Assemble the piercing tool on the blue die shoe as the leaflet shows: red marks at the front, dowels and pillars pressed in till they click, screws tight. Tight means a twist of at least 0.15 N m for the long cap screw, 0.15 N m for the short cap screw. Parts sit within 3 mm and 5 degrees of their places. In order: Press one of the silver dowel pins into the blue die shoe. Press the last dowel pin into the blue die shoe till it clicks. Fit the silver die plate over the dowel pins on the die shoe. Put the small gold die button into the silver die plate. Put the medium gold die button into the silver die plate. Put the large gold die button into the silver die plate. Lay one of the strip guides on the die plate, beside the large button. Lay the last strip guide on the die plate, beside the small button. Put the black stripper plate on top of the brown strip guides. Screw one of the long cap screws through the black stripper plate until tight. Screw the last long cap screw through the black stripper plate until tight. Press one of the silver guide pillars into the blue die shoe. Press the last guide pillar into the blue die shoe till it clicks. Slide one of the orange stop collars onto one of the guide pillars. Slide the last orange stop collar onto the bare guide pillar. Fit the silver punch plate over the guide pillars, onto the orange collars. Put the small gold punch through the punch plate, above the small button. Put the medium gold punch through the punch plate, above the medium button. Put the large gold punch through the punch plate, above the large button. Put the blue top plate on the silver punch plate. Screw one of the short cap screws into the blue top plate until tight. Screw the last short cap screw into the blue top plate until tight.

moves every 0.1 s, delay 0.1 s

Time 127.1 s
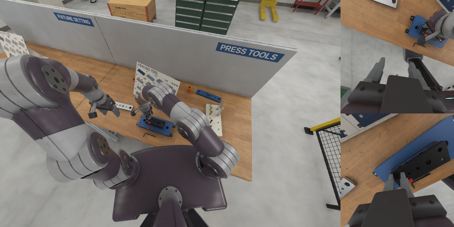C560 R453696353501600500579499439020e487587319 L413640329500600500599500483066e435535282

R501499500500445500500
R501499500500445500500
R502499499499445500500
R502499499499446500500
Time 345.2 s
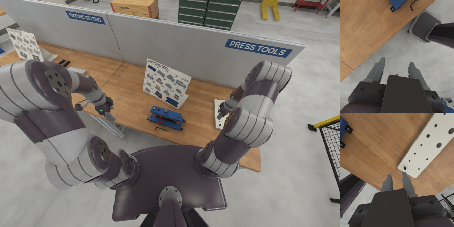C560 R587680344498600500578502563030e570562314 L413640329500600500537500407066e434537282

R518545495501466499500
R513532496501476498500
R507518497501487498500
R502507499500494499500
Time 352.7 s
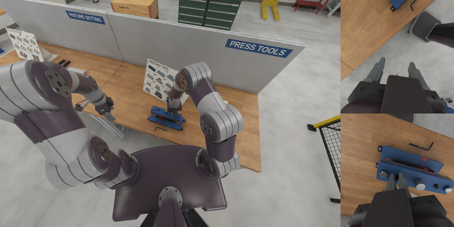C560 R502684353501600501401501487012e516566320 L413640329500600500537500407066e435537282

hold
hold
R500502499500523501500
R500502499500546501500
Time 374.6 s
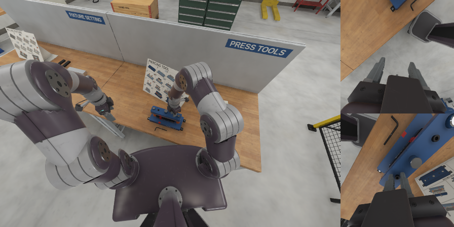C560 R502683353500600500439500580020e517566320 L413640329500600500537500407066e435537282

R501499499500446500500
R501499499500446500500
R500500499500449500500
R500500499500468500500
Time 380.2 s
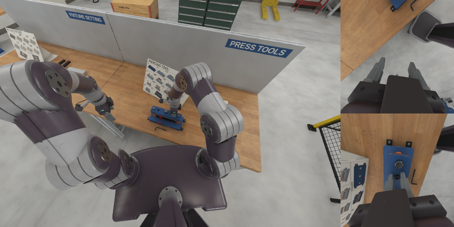C560 R502684353500600501504501400020e517566320 L413641329500600500537500407066e435537282

R500499499500445499500
R500499499500446499500
R501499499499445499500
R501499499499446500500
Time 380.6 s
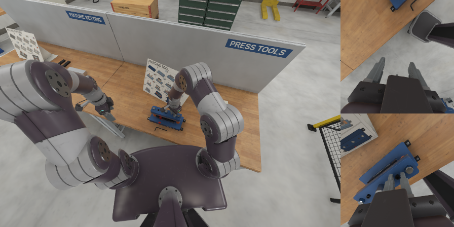C560 R502684353500600501575500434020e516566320 L413640329500600500537500407066e435537282

R501500500500446500500
R501500499500445500500
R501499499500445499500
R500499499500446499500
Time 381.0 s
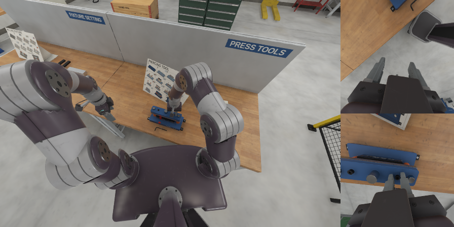C560 R502684353500600500600500509020e517566320 L413640329500600500537500407066e435537282

R500499499500445500500
R501499499500445500500
R501499499500445499500
R501499499500445499500
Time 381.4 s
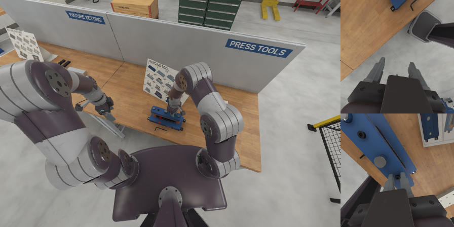C560 R502684353500600500562500578020e517566320 L413641329500600500537500407066e435537282

R501499499500445500500
R501499499500457500500
R501499499500479500500
hold
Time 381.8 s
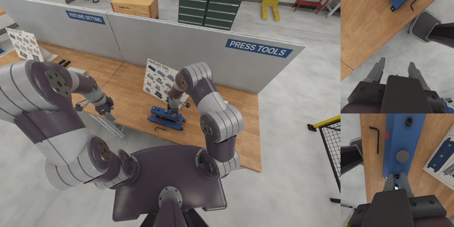C560 R502684353500600500492500600020e517566320 L413640329500600500537500407066e435537282

hold
R500500499500500500480
hold
hold
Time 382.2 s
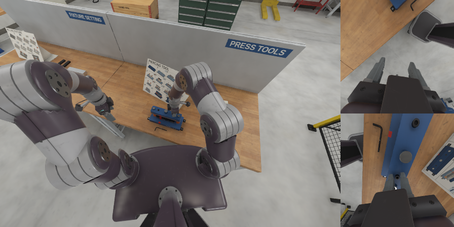C560 R502684353500600500487500599012e517566320 L413640329500600500537500407066e435537282

hold
R501499499501512500500
R501499499501532500500
R501499499500546500500
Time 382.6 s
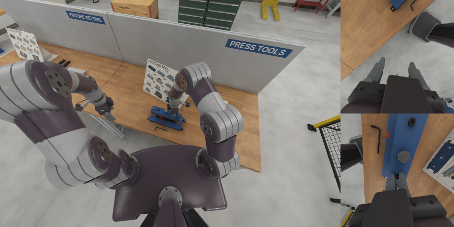C560 R502684353500600500500500600012e517566320 L413641329500600500537500407066e435537282

R501499499500550501500
R501499499501551501500
R501499499500551500500
R501499499500551500500
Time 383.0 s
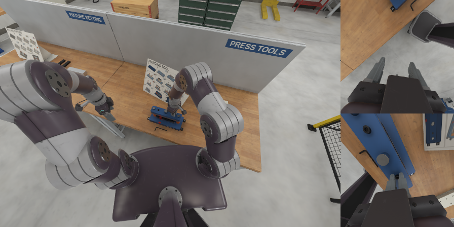C560 R502684353500600501567500574012e517566320 L413640329500600500537500407066e435537282

R501499499500551500500
R501499499501551501500
R501499499501551501500
R501499499500551501500
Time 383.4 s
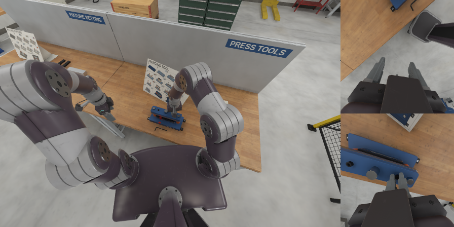C560 R502684353500600501600500507012e517566320 L413641329500600500537500407066e435537282

R501499499500551501500
R501499499500551501500
R501499499500552501500
R501499499500552500500
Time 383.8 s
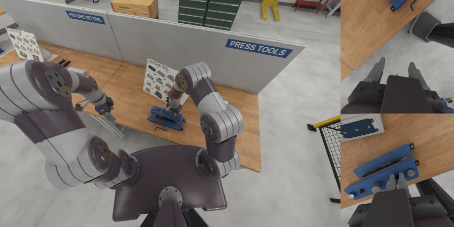C560 R502684353500600500578500437012e517566320 L413641329500600500537500407066e435537281

R501499499500551500500
R501499499501552501500
R501499499501552501500
R501499499500552500500
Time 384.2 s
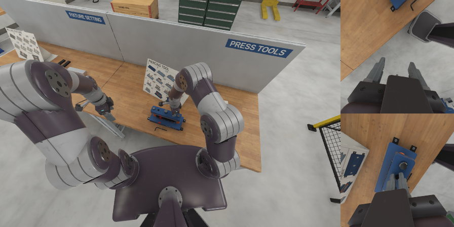C560 R502684353500600501513501401012e517566320 L413640329500600500537500407066e435537281

R500499499500552500500
R500499499501541500500
R501499499501520500500
R501499499
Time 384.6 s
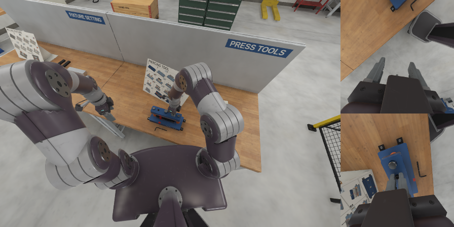C560 R502684353501600500451501413011e517566320 L413641329500600500537500407066e435537281

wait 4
R501500499
hold
hold
R501500499500522501500
R501500499500541501500
R501500499500533500500
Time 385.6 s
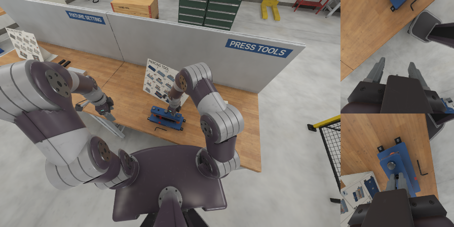C560 R502684353500600500440500420011e517566320 L413641329500600500537500407066e435537282

hold
hold
hold
hold
R501499500500501500510
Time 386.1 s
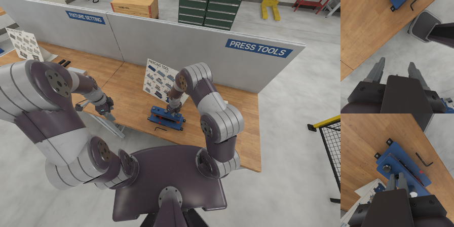C560 R502684353500600500420500440012e517566320 L413640329500600500537500407066e435537282

R501499500500501500509
R500498499501501500539
R500492498501500500500
R500484496500497500500
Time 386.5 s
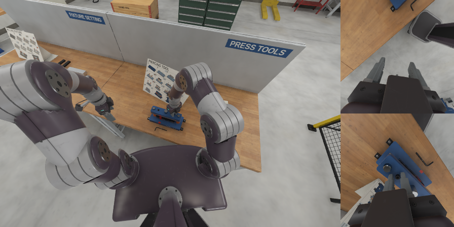C560 R502683353500600500420500441021e517566320 L413641329500600500537500407066e435537281

R497476487500487500500
R493470478500477500500
R492467473500473500500
R492468473499473500500
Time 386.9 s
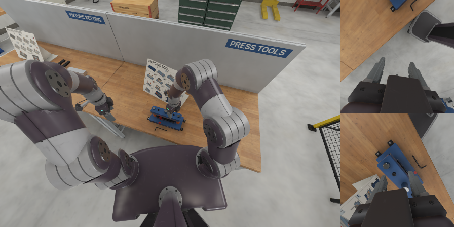C560 R500674348500600501431501427061e517558313 L413641329500600500537500407066e435537281

R494475478499478500500
R496482485499485499500
R498491492499492499500
R499496496
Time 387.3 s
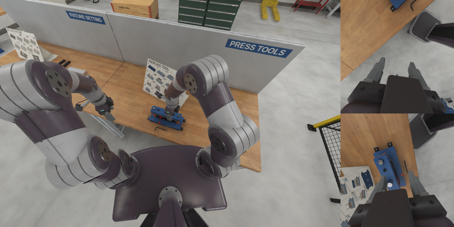C560 R498663340500600501457501410061e518549304 L413640329500600500537500407066e435537282

hold
hold
hold
hold
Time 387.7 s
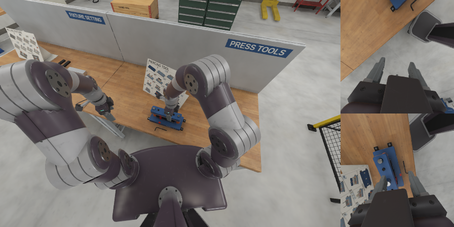C560 R497663339501600500460501408061e518549303 L413641329500600500537500407066e435537282

hold
hold
hold
hold
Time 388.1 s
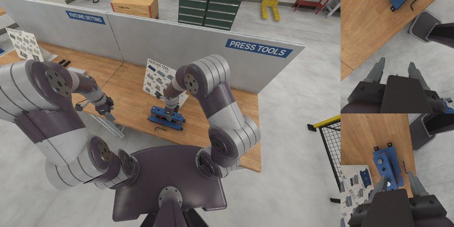C560 R497663339501600500460501408061e518549303 L413641329500600500537500407066e435537282

hold
hold
hold
hold
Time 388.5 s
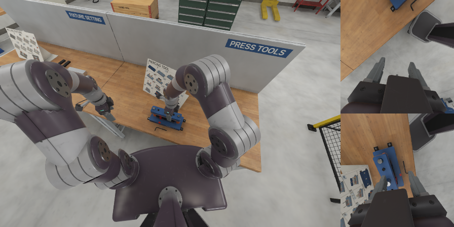C560 R497663339501600500460501408061e518549303 L413641329500600500537500407066e435537282

done
